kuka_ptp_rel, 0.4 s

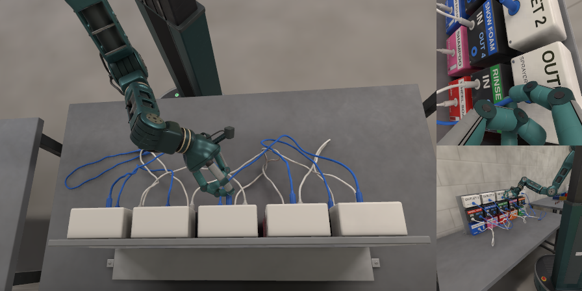R joints -69 18 101 42 -88 37, 180 554 1049, 11 88 -47, 89 13 44, 15, tips 0 29 106, 8 5 146, -8 4 146. Torso joints 775. Base. Camera 242 693 1799, -16 -30 -94, -69 71 -11

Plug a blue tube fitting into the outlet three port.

PTP_REL {A1 -0.22, A2 0.27, A3 -0.63, A4 -0.13, A5 0.32, A6 -0.05}
GRIP(32.8)
SET_index({index_x 33.9, index_y 18.9, index_z 23.6})
SET_middle({middle_x -34.0, middle_y 19.0, middle_z 24.1})
SET_base({forward 0.1, left 0.0, turn_left 0.06})
